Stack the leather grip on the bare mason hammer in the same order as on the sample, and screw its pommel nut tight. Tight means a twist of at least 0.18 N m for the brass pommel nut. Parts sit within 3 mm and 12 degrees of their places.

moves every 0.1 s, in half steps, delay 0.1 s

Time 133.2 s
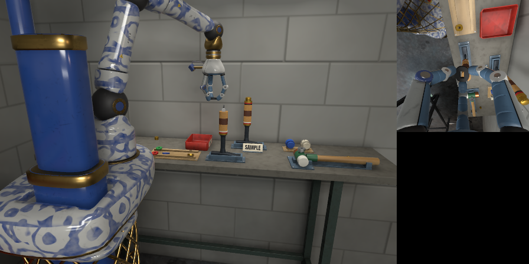C516 R517538515499600498570502571028t500477646i519510646m481511646e453456472

R542506496500486500500e532512508
R528512497500494500500
R514512499
R504510501
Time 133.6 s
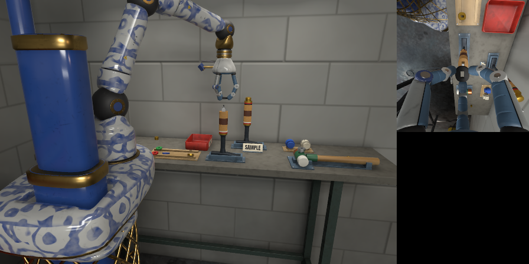C516 R525540514499600498563502578028t500477646i519510646m481511646e458458474

R502506500t500505498i496497499m504497498
R502504500
R500502500
Rt500504499i496498499m503497499
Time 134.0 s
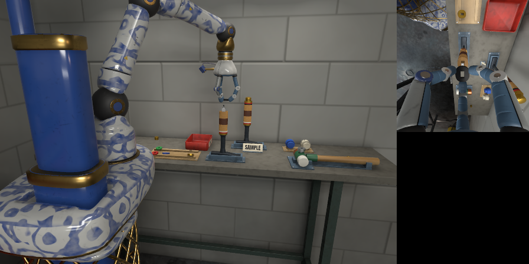C516 R526541514500600498563502577028t500477646i519510647m481511646e459459474

Rt500503499m502498499
hold
hold
R500510498504502501500
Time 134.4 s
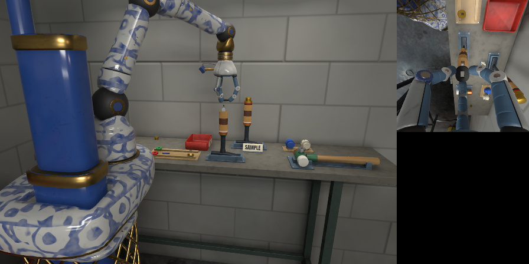C516 R526541514500600498563502577028t500477646i519511647m480511646e458459474

R500518498506502501500
R500520498504502501500
R500518500
R500518500502500500500
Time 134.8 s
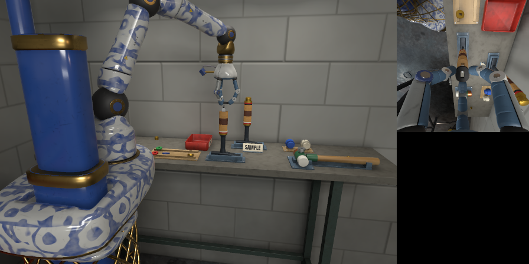C516 R526545514499600501564500577028t500477646i518511647m480511646e459459474

R500518500
R500518500
R500518500
R500518500
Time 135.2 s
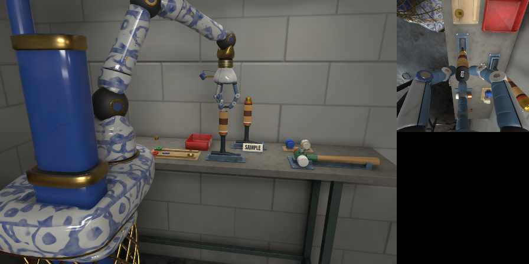C516 R526549514499600501564500577028t500477646i519511647m480511646e460459475

R500516500
R500510500
hold
hold
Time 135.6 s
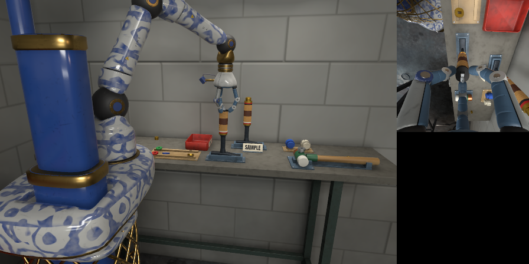C516 R526552514499600501564500577028t500477646i519511647m480511646e461460475

R500498500t500502499i497497499m502499499
Rt500501500i499499500m501500500
R500496500t500499500i501500500m499500500
R500496500t500499500i501501500m499501500
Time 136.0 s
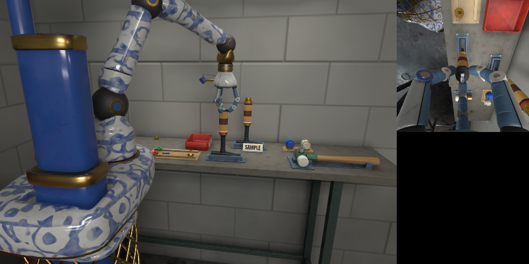C516 R526552514499600501564500577029t500476646i519511647m480511646e460459475

R500492500t500498500i502501500m498501500
R498486500t500498500i502502500m498501500
R494468501t500495500i505503500m496502500
R486452503500502500500t500496500i505503499
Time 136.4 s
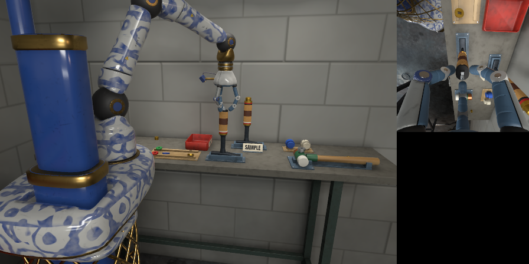C516 R525549514499600501564500577034t500474646i521512647m478512646e459459474

R464456505500510500500m497502500
R444470506500518500500
R434488506500526500500
R430506507500534502500
